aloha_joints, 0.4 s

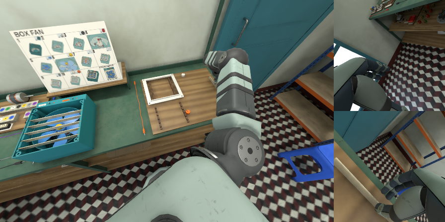R joints 112 50 3 55 52 -15 29, 387 -700 59, 1 0 -100, -35 -94 -1, 16, tips 12 25 104, 20 54 105, 5 54 105, -8 34 55. L joints 153 33 -103 127 -58 8 -34, 141 588 170, 0 0 -100, -63 -78 0, 81, tips 13 10 103, 18 -89 104, 3 -89 105, -11 -90 102. Torso joints 720. Base. Head -37 57. Camera 109 -42 640, 43 -32 -84, -60 -80 0
[2.671, 0.580, -1.804, 2.211, -1.014, 0.147, -0.592, 1.00, 0.013, 0.010, 0.103, 0.018, -0.089, 0.104, 0.003, -0.089, 0.105, -0.011, -0.090, 0.102, 1.954, 0.876, 0.047, 0.959, 0.912, -0.266, 0.512, 0.20, 0.012, 0.025, 0.104, 0.020, 0.054, 0.105, 0.005, 0.054, 0.105, -0.008, 0.034, 0.055, 0.720, 0.000, 0.000, 0.000, -0.639, 0.998]

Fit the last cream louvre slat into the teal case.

[2.671, 0.579, -1.803, 2.212, -1.014, 0.147, -0.591, 1.00, 0.013, 0.010, 0.103, 0.018, -0.089, 0.104, 0.003, -0.089, 0.105, -0.011, -0.090, 0.102, 1.943, 0.880, 0.052, 0.959, 0.907, -0.261, 0.520, 0.20, 0.012, 0.024, 0.104, 0.020, 0.054, 0.105, 0.005, 0.055, 0.105, -0.008, 0.034, 0.055, 0.720, 0.000, 0.000, 0.000, -0.639, 0.998]
